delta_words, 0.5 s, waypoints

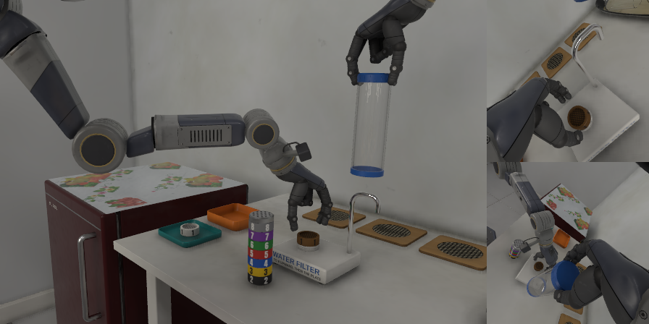R 233 -11 729, -1 100 0, -67 0 74, 52, tips 15 13 124, 24 79 125, 6 80 126, -10 43 56, -22 42 51. L 144 294 826, 3 100 -4, -86 1 -52, 62, tips 15 -8 124, 23 -85 125, 6 -85 125, -10 -40 66, -21 -38 59. Base. Camera 388, 0 19 98, 100 -1 0

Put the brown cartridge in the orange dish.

R right 0 close 15t504539489i498479496m500480495r500500500l500500500 L down 5 tipaway 0 close 8t500496500i500502500m500502500r500500500l501500499 B500500500
